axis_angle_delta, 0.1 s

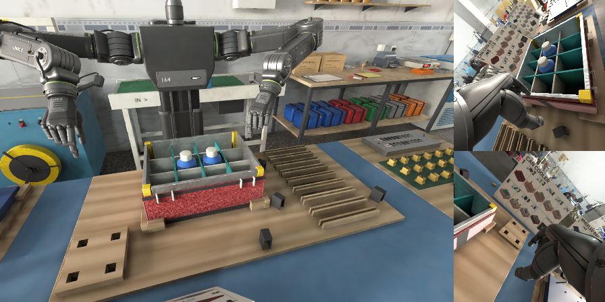R 492 -296 206, 0 0 -100, 100 0 0, 32, tips 13 8 104, 13 70 105, 5 37 62, -8 34 55, -18 33 50. L 467 175 179, 0 0 -100, -68 74 0, 32, tips 12 -9 105, 12 -70 106, 6 -37 62, -9 -34 55, -18 -33 50. Base. Camera 1034 -86 482, -82 25 -52, 28 96 1

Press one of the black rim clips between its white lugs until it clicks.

right position: 0.0 0.0 0.0; rotation: 0.20 -0.34 0.92 0.1; thumb: -0.1 0.0 0.0; index: 0.0 0.0 0.0; middle: 0.0 0.0 0.0; ring: 0.0 0.0 0.0; little: 0.0 0.0 0.0
left position: -0.6 3.3 -2.2; rotation: 0.00 0.01 -1.00 8.0; gripper: 3.3; thumb: 0.0 0.0 0.0; index: 0.0 0.1 0.0; middle: 0.0 0.0 -0.1; little: 0.0 0.0 0.0
base: 0.0 0.0 0.0
